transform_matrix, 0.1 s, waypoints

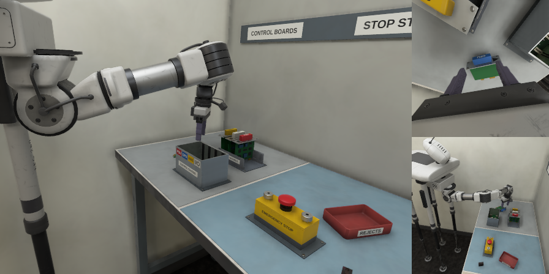R 668 385 93, -5 3 -100, -47 -88 -1, 68. Base. Camera 383 -584 399, 29 91 -30, 96 -29 3
matrix: 0.880 -0.471 -0.052 0.668 -0.470 -0.882 0.035 0.385 -0.062 -0.006 -0.998 0.093; gripper: 0.068
base: 0.000 0.000 0.000

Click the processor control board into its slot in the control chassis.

matrix: 0.885 -0.462 -0.052 0.667 -0.461 -0.887 0.035 0.384 -0.062 -0.007 -0.998 0.063
